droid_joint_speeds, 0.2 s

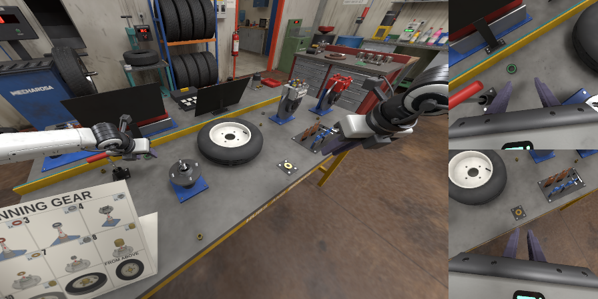R joints 111 72 -103 116 -99 76 45, 498 -340 1036, 42 -1 -91, 0 -100 1, 22. L joints 96 53 -117 93 -120 48 64, 619 341 895, 54 7 -84, 13 -99 0, 62. Torso joints 391. Base. Head 0 43. Camera 153 0 1365, 73 0 -68, 0 -100 0

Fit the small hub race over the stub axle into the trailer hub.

[0.00, 0.00, 0.00, 0.00, 0.00, 0.00, 0.00, 0.83, -0.13, -0.34, 0.10, -0.41, -0.08, 0.33, 0.67, 0.51, -0.001, 0.000, 0.000, 0.00, 0.00, 0.00]
